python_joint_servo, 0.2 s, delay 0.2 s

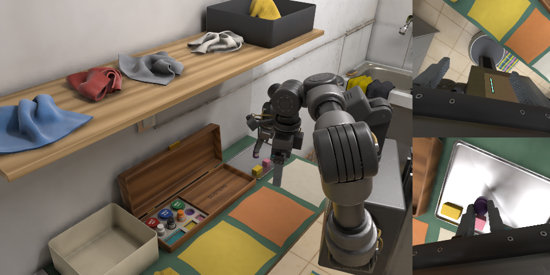R joints 119 76 -119 114 -72 -1 114, 459 -494 86, 25 6 -97, 22 -98 0, 23. L joints 169 25 -105 118 -70 72 -172, 274 156 455, 0 0 -100, 1 -100 0, 110. Torso joints 667. Base. Camera 188 1019 1060, 28 -81 -52, -94 -33 0
right.servo_j([2.068, 1.325, -2.082, 1.981, -1.260, -0.012, 1.990])
right.gripper.move(0.023)
left.servo_j([2.954, 0.438, -1.824, 2.058, -1.219, 1.264, -3.009])
left.gripper.move(0.110)
torso.move(0.667)
base.move(0.000, 0.000, 0.000)

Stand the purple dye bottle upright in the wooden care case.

right.servo_j([2.038, 1.195, -2.039, 2.018, -1.254, -0.008, 2.153])
right.gripper.move(0.017)
left.servo_j([2.954, 0.438, -1.825, 2.058, -1.220, 1.264, -3.010])
